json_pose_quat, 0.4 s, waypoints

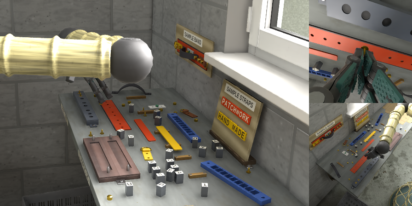R 632 11 78, 49 -7 -87, 14 99 0, 4. Camera 88 -1552 612, 41 86 -32, 91 -42 4
{"arm": {"position": [0.632, 0.011, 0.078], "rotation": [0.256, 0.067, 0.964, -0.019], "gripper": 0.004}}

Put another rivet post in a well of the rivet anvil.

{"arm": {"position": [0.614, 0.132, 0.077], "rotation": [0.256, 0.066, 0.964, -0.017], "gripper": 0.000}}
